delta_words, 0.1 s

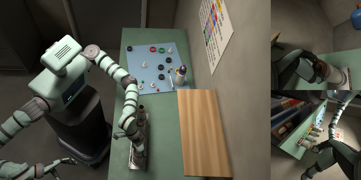R -306 1059 239, 76 53 -37, 44 0 90, 81, tips 13 -10 103, 18 89 104, 3 90 105. L 19 1125 362, 0 100 0, -66 0 75, 45, tips 12 -10 104, 21 -67 105, 6 -68 105. Base. Camera 1306, 0 83 55, 100 0 0

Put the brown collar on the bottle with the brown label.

R right 0t500500500i500500500m500500500 L down 6 close 15t501483498i499509499m500509498 B500500500
